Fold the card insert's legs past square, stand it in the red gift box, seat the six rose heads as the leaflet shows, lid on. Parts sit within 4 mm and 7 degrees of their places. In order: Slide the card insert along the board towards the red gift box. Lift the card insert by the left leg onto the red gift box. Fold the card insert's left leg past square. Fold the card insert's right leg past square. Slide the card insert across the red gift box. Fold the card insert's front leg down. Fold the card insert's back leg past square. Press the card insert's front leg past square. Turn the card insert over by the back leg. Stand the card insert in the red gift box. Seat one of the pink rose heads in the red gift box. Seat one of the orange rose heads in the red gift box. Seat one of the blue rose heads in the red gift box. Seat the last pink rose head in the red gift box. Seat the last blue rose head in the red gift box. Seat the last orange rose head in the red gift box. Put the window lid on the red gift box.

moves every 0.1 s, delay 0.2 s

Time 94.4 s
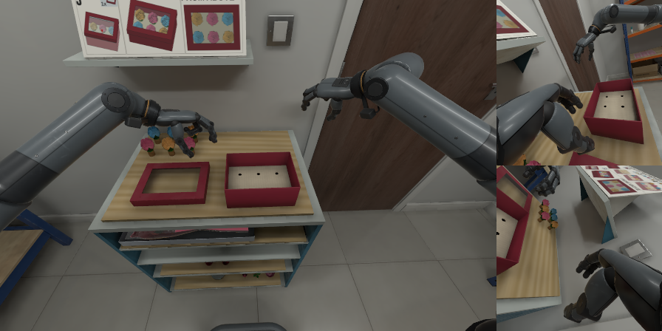C545 R556571385498591540417476551066t517505623i527588625m506588625r487540566e616558279 L467583356536593489424522439060t517492624i527415625m506415624r487460566e386568274 E498545

R501505485487495505500
R501502488490496504500
R501501492493497503500
R500500496496499502500
hold
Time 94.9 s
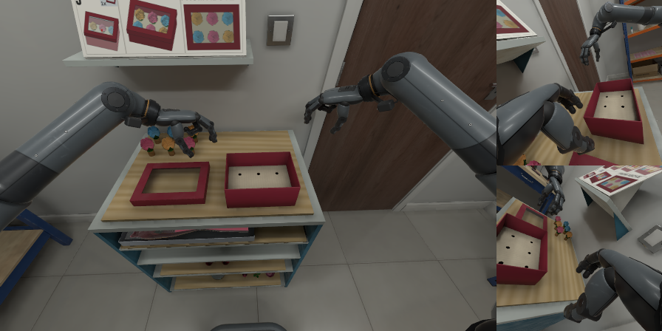C545 R556575375487598513415482550066t517505623i527588625m506588625r487540566e615559280 L467583356536593489424522439060t517492624i527415625m506415624r487460566e386568274 E498545

R500500499499500500500
hold
R500500500
hold
Lt499502500i500496501m500506498
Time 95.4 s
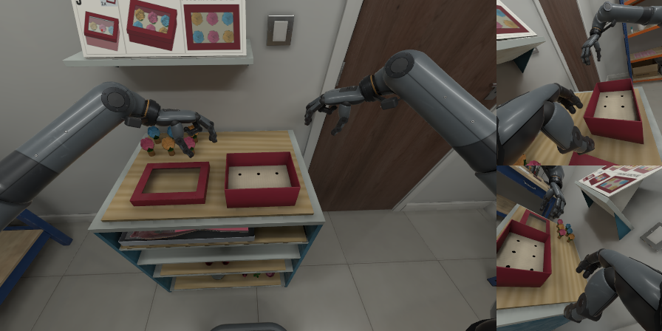C545 R556575374485598508415483549066t517505623i527588625m506588625r487540566e615559281 L467583356536593489424522439060t517492624i527415625m506415624r487460566e386568274 E498545

Lt500509500i501489501m500521489
Lt500516499i502485500m500538468
Lt500518498i501485498m500533461
Lt500513498i501490498m500519466
hold
Lm500501491
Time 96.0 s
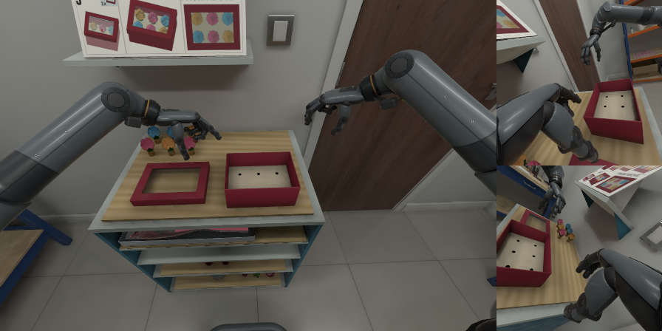C545 R556575374485598509415483549066t517505623i527588625m506588625r487540566e615559281 L467583356536593489424522439066t517509623i529398625m506454590r487460566e386568274 E498545

Lm500500495
L495500501501500501500t500498501i500503501
L476502506506500506500t500492502i499509502
L458505512512500510500t500489501i499511501
L450505514514501512500t500490501i499512500
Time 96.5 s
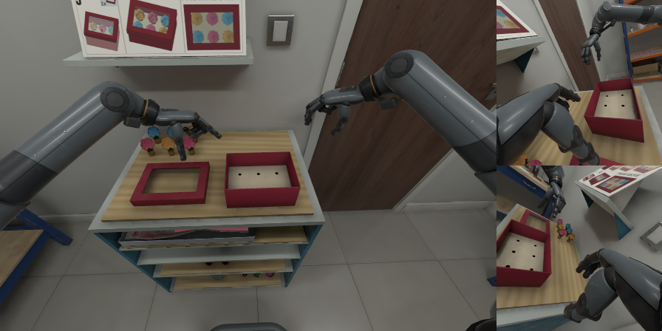C545 R556575374485598509415483549066t517505623i527588625m506588625r487540566e615559281 L465583357534593490424521439069t517512622i529396624m506456575r487460566e386567274 E498545

L448506514514501513500t500488500i499510499
L448505515514501514500t500488500i499511500
L449506514514501513500t500489500i500505500e491491485
L449506514514500513500t500496500i500506500
L449507513514500513500t500497500
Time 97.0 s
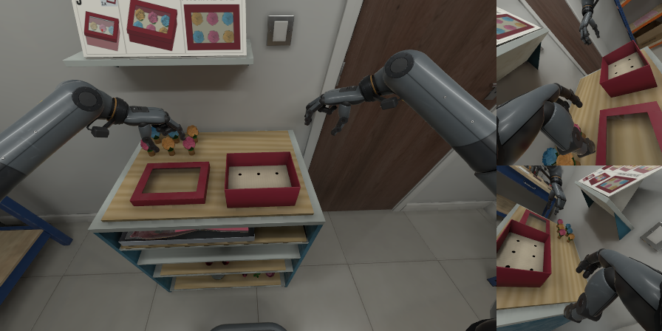C545 R556575374485598509415483549066t517505623i527588625m506588625r487540566e615559281 L437586365512598515418518446042t517494624i527414625m506456575r487460566e381564267 E498545

L449507514514501513500t500491500i499511500m500500498r500500499
L451508516514501513500t500499500i500501500m500501500r500500501
L458512521512500511500t500495500i499507500m500500499r500500499
L467517527509500508500t500503500i501496500m500500501r500500501
L481521537505500504500
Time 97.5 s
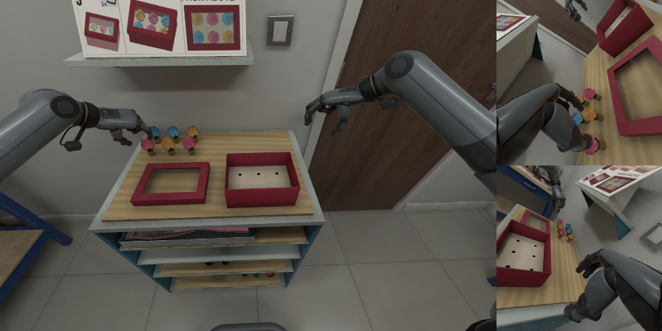C545 R556576374485598509415483549066t517505623i527588625m506588625r487540566e615560281 L409591374491592539414512451031t517486624i526422625m506456575r487460566e378563260 E498545

L493521541
L501513528
L503504511
hold
L501499499
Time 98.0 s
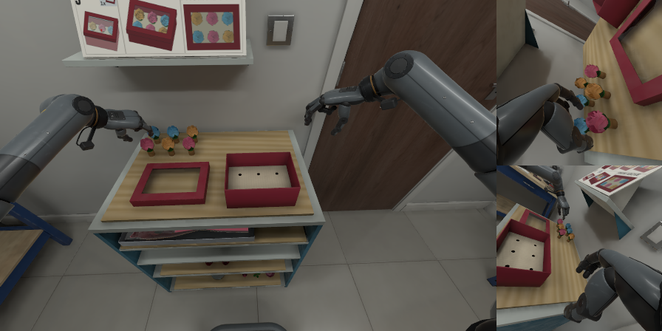C545 R556576374485599508415483549066t517505623i527588625m506588625r487540566e615559280 L402599390486588545413511452034t517488624i527419625m506456575r487460567e385568271 E498545

hold
hold
hold
hold
L500499499
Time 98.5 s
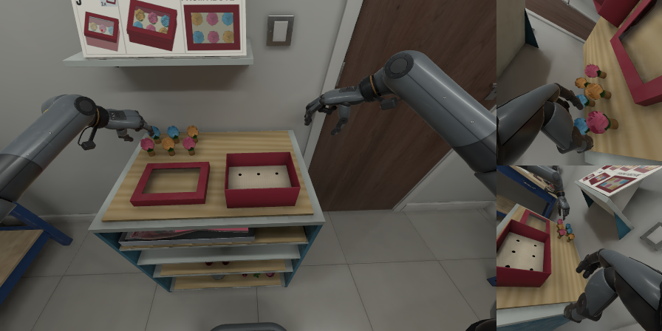C545 R556576374485598508415483549066t517505623i527588625m506588625r487540566e615560281 L403599391486588545413511452035t517489624i527419625m506456575r487460567e385568272 E498545

L500499499
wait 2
L500500500
L502505503
L504510506
L504513505
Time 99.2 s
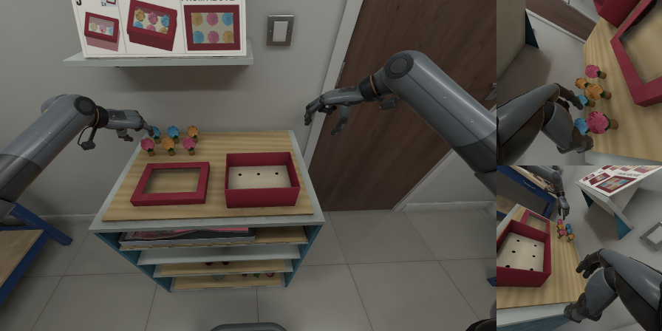C545 R556576374485598509415483549066t517505623i527588625m506588625r487540566e615560281 L403599390486588545413511452035t517489624i527419625m506456575r487460567e385568272 E498545

L502513503
L501513501
L500511500
L500507499
hold
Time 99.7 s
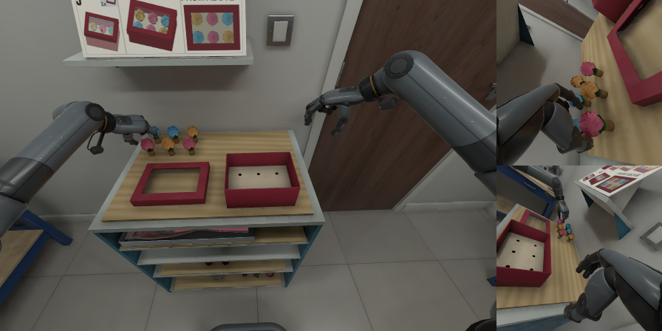C545 R556576374485598509415483549066t517505623i527588625m506588625r487540566e615560281 L404605393486588545413511452035t517489624i527419625m506456575r487460567e387571274 E498545

L500500500
hold
Lt500497500i500503500
Lt500495500i500505500
Lt500495500
Lt500496500i500505500
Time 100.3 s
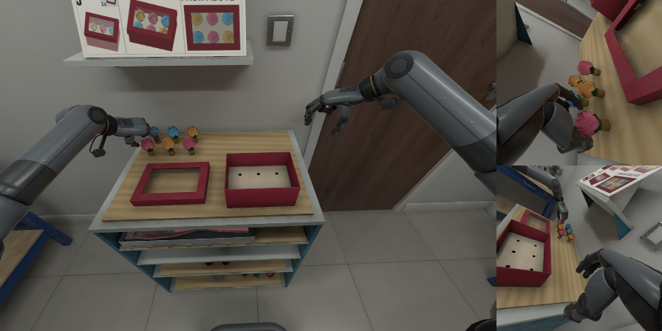C545 R556576374485598509415483549066t517505623i527588625m506588625r487540566e615560281 L404607392486588545413511452033t517488624i527420625m506456575r487460567e387572273 E498545

Lt500496500i500505500
Lt500496500i500505500
Lt500500499i500501500
Lt500496499i500504499m500500499r500500499
Lt501492499i500508499m500500497r500500497
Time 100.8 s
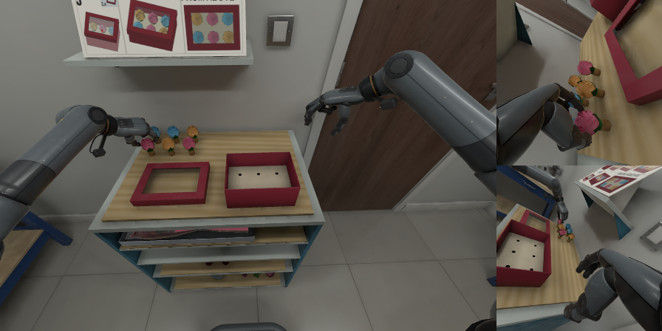C545 R556576374485598509415483549066t517505623i527588625m506588625r487540566e615560281 L404607392486588545413511452025t517483624i526426625m506456575r487460567e387572273 E498545

Lt501489499i499510498
L500497500t501490499m500500497r500500497
L500483500t501489499i499511498m500500497r500500497
L500468497m500500497r500500497e493483499
L501461483m500500497r500500497e485481486
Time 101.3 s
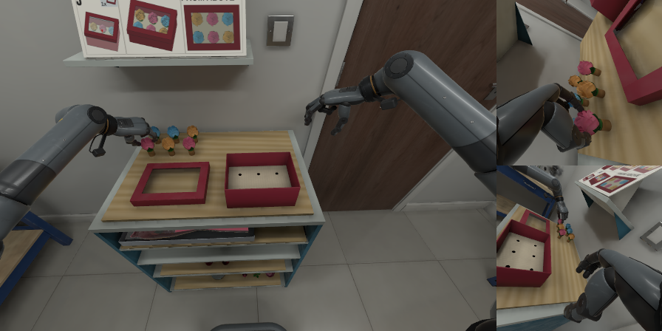C545 R556576374485598509415483549066t517505623i527588625m506588625r487540566e615560281 L404606392486588545413511452024t516482623i526427625m506456572r487460564e387572273 E498545

L502462467t502489498m500500497r500500497
L505466457
L511471457m500500497r500499497
L528481465
L543490475m500500497
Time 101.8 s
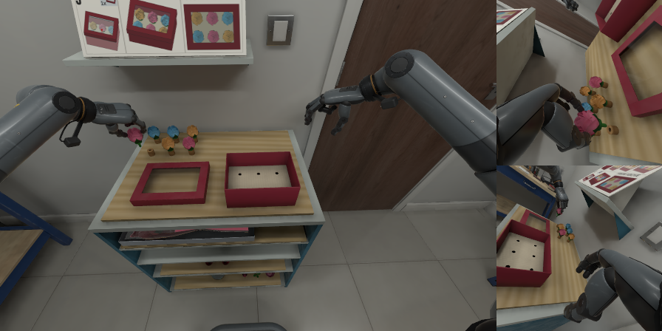C545 R556575374485598508415483549066t517505623i527588625m506588625r487540566e615559281 L405587379486588545413511452024t516482623i526427625m506456567r487460559e379563263 E498545

L551494481r500499499
L553495483
L553495483
L553496483
L552496484
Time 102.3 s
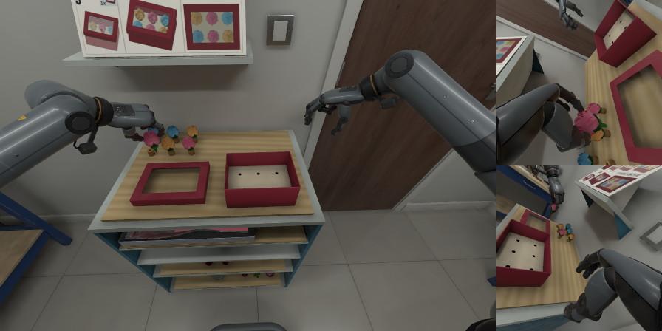C545 R556575374485598508415483549066t517505623i527588625m506588625r487540566e615559281 L426582367486588545413511452024t516482623i526427625m506456564r487458557e376558256 E498545

L552496484
L552496484
L552496484
L552496484
L553497483
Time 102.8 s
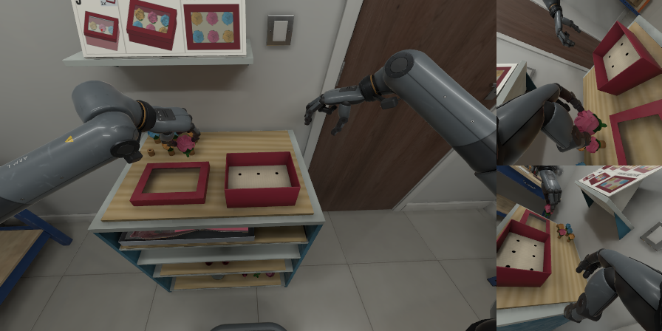C545 R556575374485598509415483549066t517505623i527588625m506588625r487540566e615559281 L454580358486588545413511451023t516482623i526427625m506456564r487458557e380562265 E498545

L552499484499500500500
L552500484
L551500484
L552500483
L552501483
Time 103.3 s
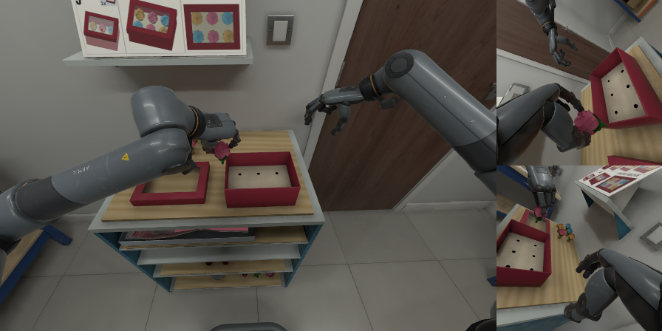C545 R556575374485599509415483549066t517505623i527588625m506588625r487540566e615559281 L482578350485588544413510451023t516481623i526427625m506456564r487458557e392568282 E498545

L550505485
L536521489
L519535494
L506528498
L500512499
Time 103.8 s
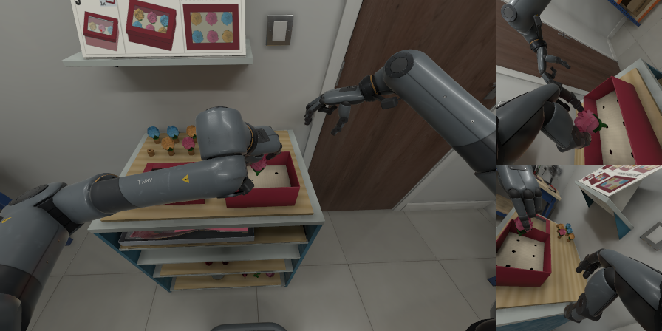C545 R556575374485598509415483549066t517505623i527588625m506588625r487540566e614559281 L508582342485588545413510451023t516481623i526427625m506456564r487458557e410572296 E498545

hold
L500501500
hold
L500500500t503489499m500499499r500499499
L500501500
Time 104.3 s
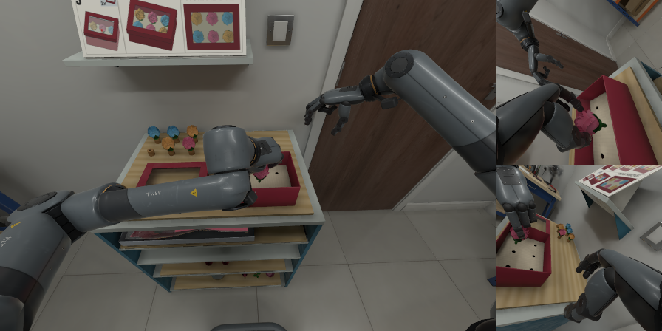C545 R556575374485598509415483549066t517505623i527588625m506588625r487540566e615559281 L509590341486588545413510451023t516481623i526427625m506456564r487458557e410576294 E498545

L502511501
L504522501
L503521501
L501514500
L500511500
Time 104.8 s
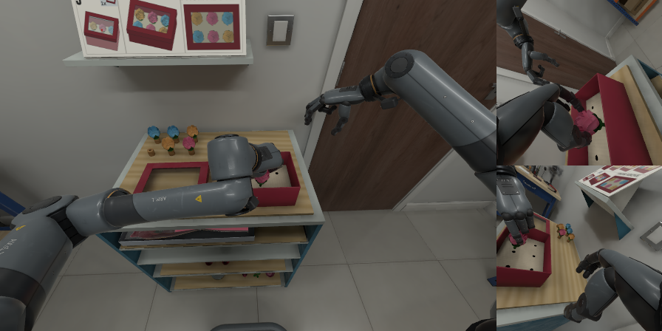C545 R556575374485598509415483549066t517505623i527588625m506588625r487540566e615559281 L511596342485588545413510451024t517482624i526427625m506455563r486457556e411578293 E498545

L500511500
L501513500
L501514500
L500510500
hold
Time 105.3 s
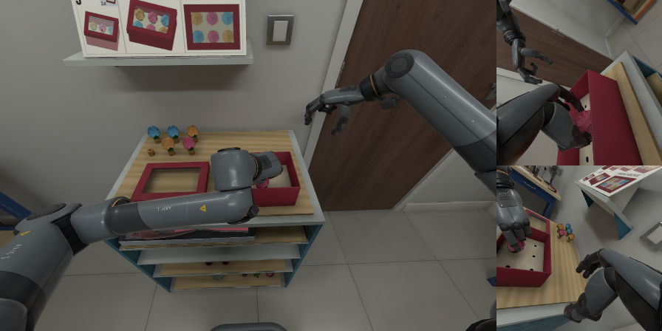C545 R556575374485598509415483549066t517505623i527588625m506588625r487540566e615559281 L511602342485588545413510451024t517482624i526427625m506455563r486457556e411582291 E498545

hold
L500501500
Lt501492499i499509498
Lt501497500i500503500
Lt500501500i500499500
Lt500501500i500498500
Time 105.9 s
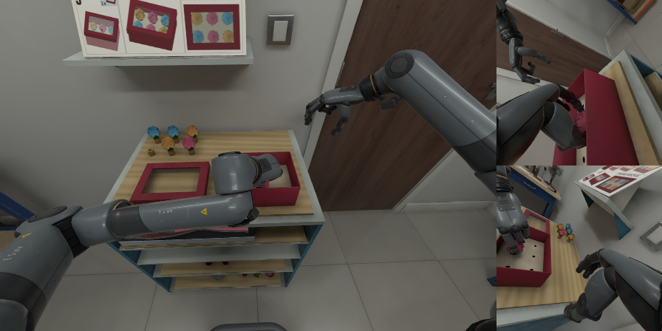C545 R556575374485598509415483549066t517505623i527588625m506588625r487540566e615559281 L511604342486588545413511452024t517482624i526427625m506455563r486457556e411583291 E498545

Lt500502500i500498500
Lt500502500i500498500
Lt500503500i500498500
Lt500502500
L500496500t500500499m500501505r500502504
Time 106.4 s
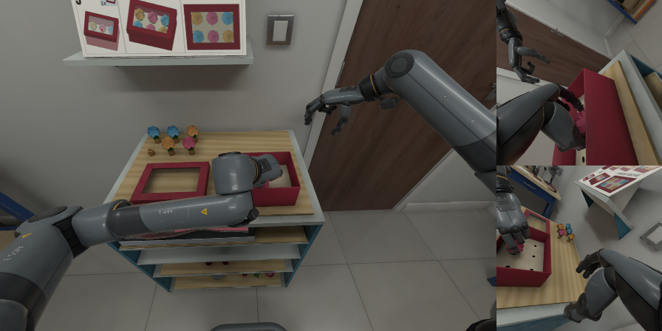C545 R556575374485598509415483549066t517505623i527588625m506588625r487540566e615559281 L511604342486588545413510452029t517485624i526424625m506455563r486457556e411583290 E498545

L499478500t500499500m500502507r500503506e500487507
L496461501m500501508r500502507
L482464507498498499500m500500506r500501506
L465477513496496497500m500500505r500500505
L454490518495495496500m500500503
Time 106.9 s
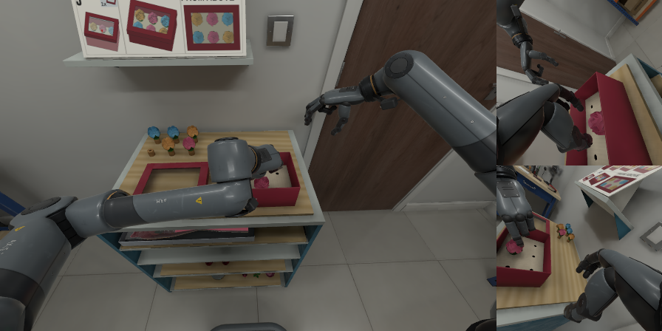C545 R556576374485598509415483549066t517505623i527588625m506588625r487540566e615560281 L509594342486588545413511451029t517485624i526423625m506456571r487460562e410579293 E498545

L452497519495495496500m500500502
L452500519496496496500
L452500520496496496500
L452500520495495497500
L451500520495495497500
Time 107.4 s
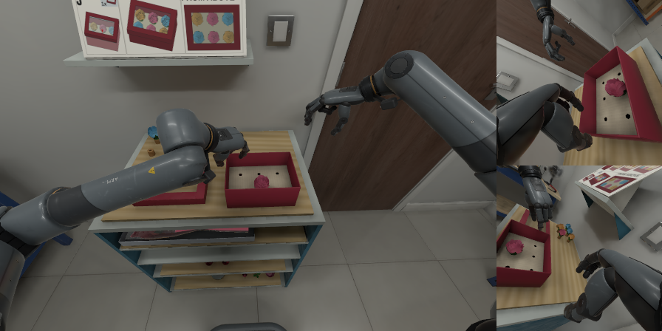C545 R556576374485598509415483549066t517505623i527588625m506588625r487540566e615560281 L485590352489593536418512443029t517485624i526423625m506456575r487460566e395574283 E498545

L452500519495495496500
L452500519495495496500
L452500519496495496500
L451500520496495497500
L451500520495495497500
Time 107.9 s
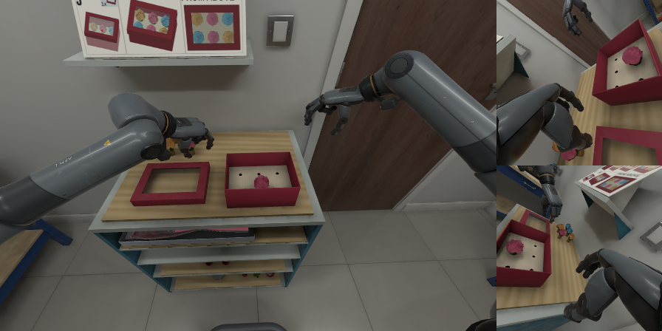C545 R556576374485598509415483549066t517505623i527588625m506588625r487540566e615560281 L460590362493596526425512435029t517485624i526423625m506456575r487460566e385568272 E498545

L451500520495495496500
L451501519495495496500e496491497
L453502520496495497500e499494501
L461508526497496497500e505500510
L472516532497497498500
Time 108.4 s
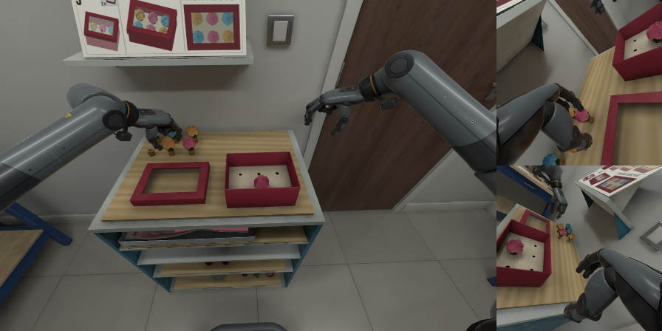C545 R556575374485598509415483549066t517505623i527588625m506588625r487540566e615559281 L434591372498599517432511428029t517485624i526423625m506456575r487460566e381563268 E498545

L484521538
L495521539500499500500
L500513526
L501505510
hold
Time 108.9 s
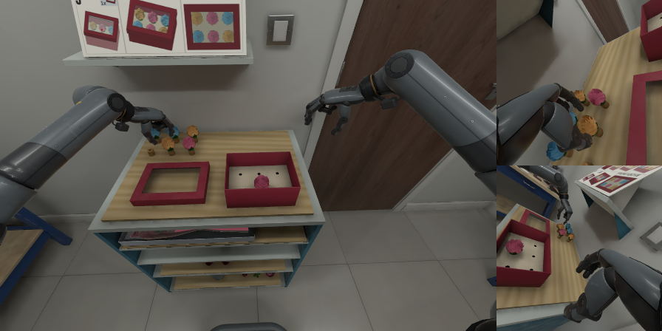C545 R556575374485598509415483549066t517505623i527588625m506588625r487540566e615559281 L423600389501599513435510425029t517485624i526423625m506456575r487460566e389566279 E498545

hold
hold
L500500501
hold
L500500501t500502500i500497500
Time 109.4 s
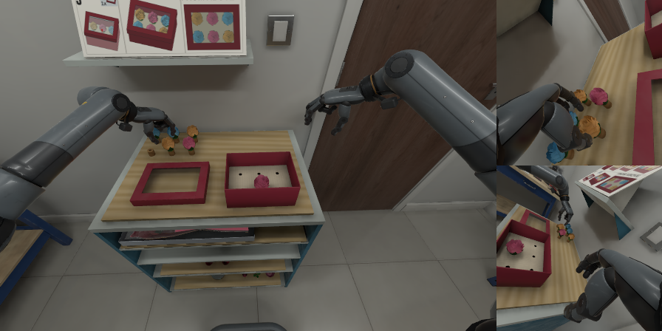C545 R556575374485598509415483549066t517505623i527588625m506588625r487540566e615559281 L423600391500599514435510425029t517485624i526423625m506456575r487460566e390566281 E498545

L500506505t500504500i500496500
L499512510
L499517508
L499517503
L499511500
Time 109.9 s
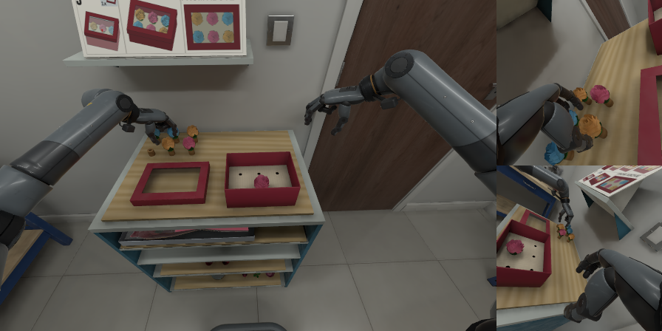C545 R556575374485598509415483549066t517505623i527588625m506588625r487540566e615559281 L423603394500599514435510425034t517488624i527420625m506456575r487460566e392567283 E498545

hold
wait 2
Lt500497500i500503500
Lt500494500i500505500
hold
Li500505500
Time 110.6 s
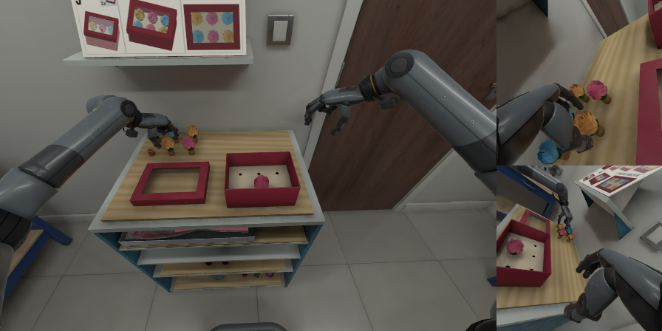C545 R556575374485598509415483549066t517505623i527588625m506588625r487540566e615559281 L423607394500599514435510425034t517488624i527420625m506456575r487460566e393569283 E498545

Lt500496500i500505500
Lt500496500i500506500
Lt500498499i500502499
Lt501495499i500506499m500500498r500500499
Lt501490498i499509498m500500497r500500497
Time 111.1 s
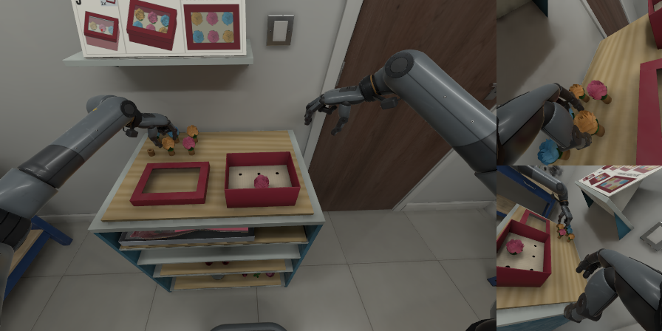C545 R556575374485598509415483549066t517505623i527588625m506588625r487540566e615559281 L423607394500599514435510425025t517483624i526426625m506456575r487460566e393569283 E498545

Li499510498
L500497499t501488498i499511498m500500497r500500497
L500484499m500500497r500500497
L500469497m500500497
L501461484m500500497r500500497
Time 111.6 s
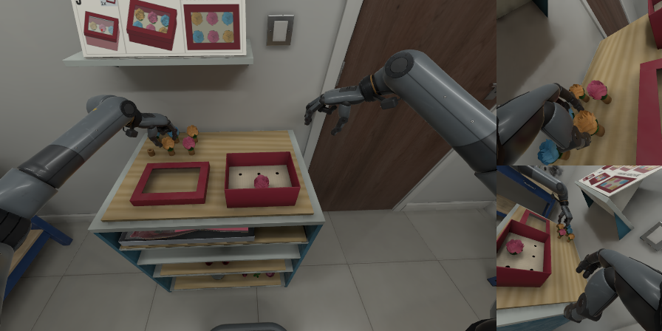C545 R556575374485598509415483549066t517505623i527588625m506588625r487540566e615559281 L423607394500599514435510425024t516482623i526427625m506456572r487460563e393569283 E498545

L502462468
L504466458t503490499m500500497r500500497
L510472456e477484469
L526482465m500500497r500499498
L541489474
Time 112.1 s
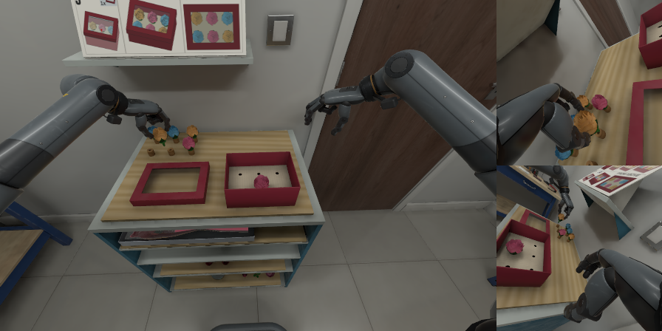C545 R556575374485598508415483549066t517505623i527588625m506588625r487540566e615559281 L424589383499599514435511425023t516482623i526427625m506456567r487460559e385563275 E498545

L550494480
L552495482t502489498m500499498r500499499
L551495483
L551495483
L552495483
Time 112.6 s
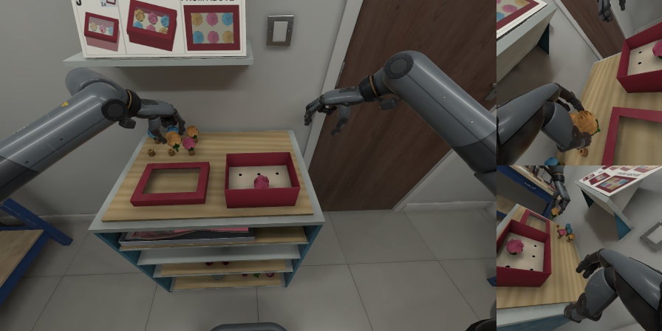C545 R556576374485598508415483549066t517505623i527588625m506588625r487540566e615560281 L444583368499599514435510425024t516482623i526427625m506456564r487459557e382561271 E498545

L551495484499500500500
L550496484
L550496484
L552496483500501499500
L552497483
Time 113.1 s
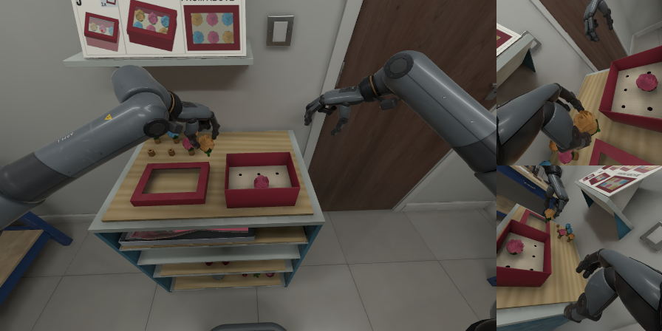C545 R556576374485598509415483549066t517505623i527588625m506588625r487540566e615560281 L469581361499599513435510424024t516482623i526427625m506455563r487458557e390564281 E498545

L551499483
L551500483
L551500484
L551500484e536497523
L551502483
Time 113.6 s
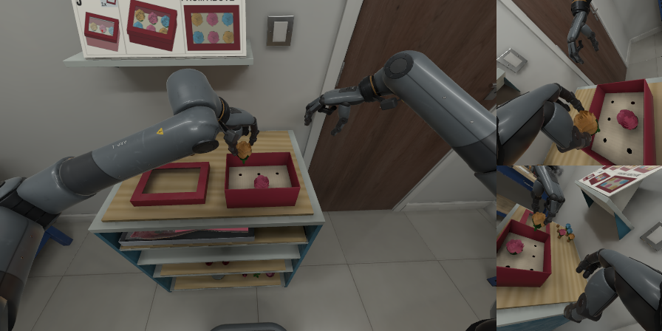C545 R556576374485599509415483549066t517505623i527588625m506588625r487540566e615560281 L499579351500599513435510425024t516482623i526427625m506455563r487458557e404566294 E498545

L547506484
L533522489
L516536495
L505529498
L501512500
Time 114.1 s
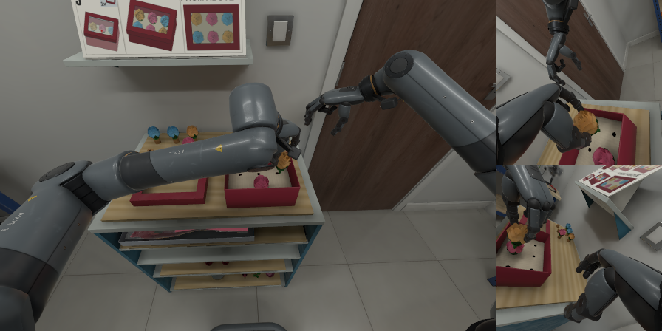C545 R556576374485598509415483549066t517505623i527588625m506588625r487540566e615559281 L523581343500599514435510425024t516482623i526427625m506455563r487458557e422567304 E498545

L500502500
hold
hold
hold
hold
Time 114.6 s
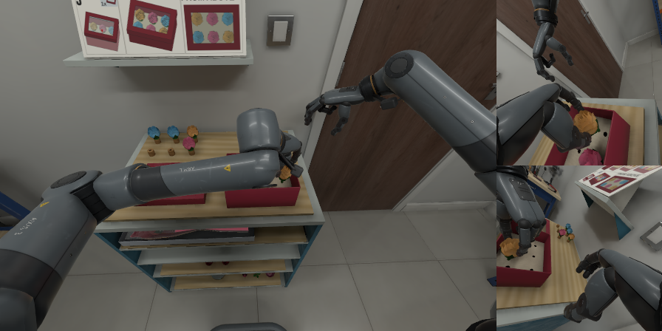C545 R556576374485598509415483549066t517505623i527588625m506588625r487540566e615560281 L525591343500599514435511425024t516482623i526427625m506455563r487458557e423571302 E498545

hold
hold
L499500500
hold
hold
L500500500
